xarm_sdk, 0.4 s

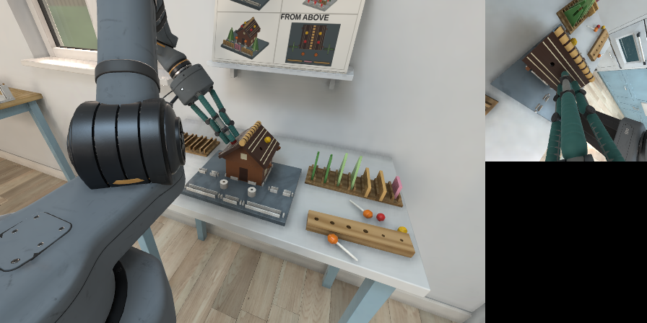R 551 22 958, -1 -64 -76, 8 -76 64, 23. Base. Camera 48 -207 1248, 77 29 -56, 36 -93 1
arm.set_servo_cartesian([551.1, 21.8, 958.2, 140.0, 3.3, 3.1])
arm.set_gripper_position(151)
base.move(0.0, 0.0, 0.0)

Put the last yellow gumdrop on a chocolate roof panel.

arm.set_servo_cartesian([547.1, 11.8, 1017.7, 144.7, 3.2, 4.2])
arm.set_gripper_position(255)
base.move(0.0, -0.1, 0.0)
